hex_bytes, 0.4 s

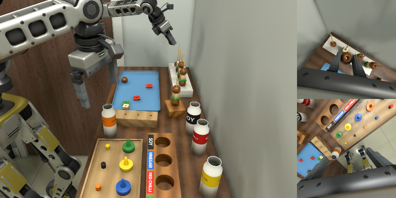R -124 290 505, 3 100 9, -47 9 -88, 110. L 114 340 1074, 54 82 20, 34 0 -94, 31. Base. Camera 551, 0 53 85, 100 0 0

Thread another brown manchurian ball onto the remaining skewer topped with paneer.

80080080080080080000097581C985800800800BFD800800800
